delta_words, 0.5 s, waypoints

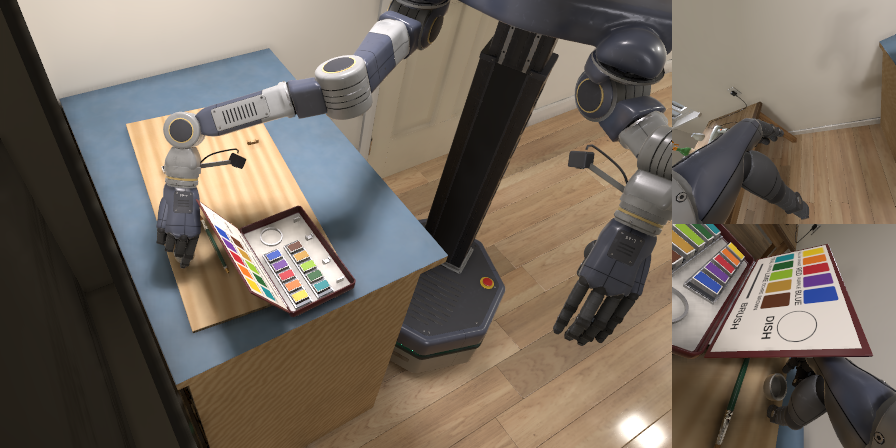R -239 845 626, -25 97 -6, 23 0 -97, 34, tips 15 13 125, 15 81 126, 6 43 75, -10 40 66, -21 39 60. L 401 630 408, 0 100 0, 51 0 86, 96, tips 15 12 123, 21 -106 124, 4 -106 125, -13 -107 122, -28 -104 102. Base. Camera 877, 6 76 64, 100 -8 0

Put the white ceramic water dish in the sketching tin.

R right 2 down 4 tipaway 0 close 5t500506500i500495500m500500499r500500500l500500500 L right 0 tipaway 0
